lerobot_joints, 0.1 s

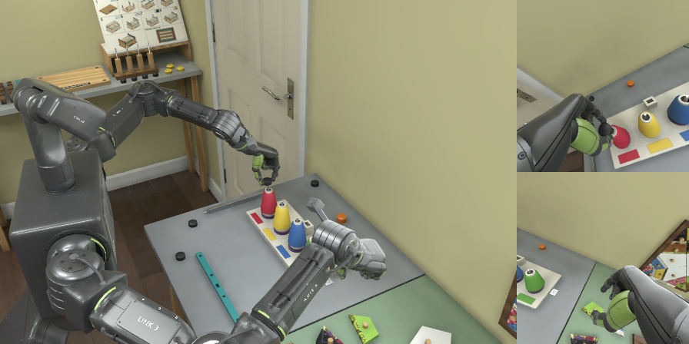R joints 83 52 -68 86 82 -65 31, 595 -236 195, -4 31 -95, 99 13 1, 23, tips 15 20 124, 15 73 125, 7 43 74, -10 40 66, -22 39 59. L joints 101 54 -100 109 62 -69 80, 541 228 148, 3 -14 -99, -96 -27 1, 12, tips 15 -27 125, 15 -64 125, 7 -44 65, -10 -41 58, -22 -41 52. Torso joints 360. Base. Camera 196 -945 978, 22 81 -55, 96 -28 -3
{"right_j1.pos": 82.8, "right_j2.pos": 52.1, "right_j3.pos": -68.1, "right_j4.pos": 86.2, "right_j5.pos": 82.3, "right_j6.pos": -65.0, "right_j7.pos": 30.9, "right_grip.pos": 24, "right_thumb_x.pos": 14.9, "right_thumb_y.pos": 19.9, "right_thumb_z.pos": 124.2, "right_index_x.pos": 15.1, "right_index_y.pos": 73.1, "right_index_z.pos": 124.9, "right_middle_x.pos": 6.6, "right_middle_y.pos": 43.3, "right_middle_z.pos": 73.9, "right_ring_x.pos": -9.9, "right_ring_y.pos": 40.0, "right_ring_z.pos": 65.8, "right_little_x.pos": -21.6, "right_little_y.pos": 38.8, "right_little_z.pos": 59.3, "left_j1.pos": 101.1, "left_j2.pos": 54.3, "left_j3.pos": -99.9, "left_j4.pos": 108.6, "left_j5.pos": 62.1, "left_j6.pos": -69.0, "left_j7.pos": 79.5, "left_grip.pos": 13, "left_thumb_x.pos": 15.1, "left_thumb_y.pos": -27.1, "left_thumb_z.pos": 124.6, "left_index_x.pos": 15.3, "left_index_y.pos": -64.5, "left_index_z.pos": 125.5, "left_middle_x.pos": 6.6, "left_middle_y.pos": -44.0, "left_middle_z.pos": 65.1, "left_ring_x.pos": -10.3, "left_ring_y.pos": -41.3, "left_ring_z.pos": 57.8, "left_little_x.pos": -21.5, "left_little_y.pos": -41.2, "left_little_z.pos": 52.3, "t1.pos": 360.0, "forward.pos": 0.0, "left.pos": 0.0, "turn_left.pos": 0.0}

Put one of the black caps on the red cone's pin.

{"right_j1.pos": 82.8, "right_j2.pos": 52.1, "right_j3.pos": -68.1, "right_j4.pos": 86.3, "right_j5.pos": 82.2, "right_j6.pos": -64.9, "right_j7.pos": 31.0, "right_grip.pos": 25, "right_thumb_x.pos": 15.5, "right_thumb_y.pos": 19.8, "right_thumb_z.pos": 124.2, "right_index_x.pos": 15.1, "right_index_y.pos": 73.0, "right_index_z.pos": 124.9, "right_middle_x.pos": 6.6, "right_middle_y.pos": 43.3, "right_middle_z.pos": 73.6, "right_ring_x.pos": -9.9, "right_ring_y.pos": 39.9, "right_ring_z.pos": 65.8, "right_little_x.pos": -20.9, "right_little_y.pos": 39.5, "right_little_z.pos": 59.9, "left_j1.pos": 100.8, "left_j2.pos": 54.3, "left_j3.pos": -100.0, "left_j4.pos": 108.6, "left_j5.pos": 62.0, "left_j6.pos": -68.8, "left_j7.pos": 79.6, "left_grip.pos": 0, "left_thumb_x.pos": 15.9, "left_thumb_y.pos": -36.3, "left_thumb_z.pos": 122.7, "left_index_x.pos": 16.1, "left_index_y.pos": -57.0, "left_index_z.pos": 123.6, "left_middle_x.pos": 6.6, "left_middle_y.pos": -44.0, "left_middle_z.pos": 65.0, "left_ring_x.pos": -9.6, "left_ring_y.pos": -40.8, "left_ring_z.pos": 58.3, "left_little_x.pos": -20.7, "left_little_y.pos": -40.4, "left_little_z.pos": 52.5, "t1.pos": 360.0, "forward.pos": 0.1, "left.pos": 0.1, "turn_left.pos": 0.0}
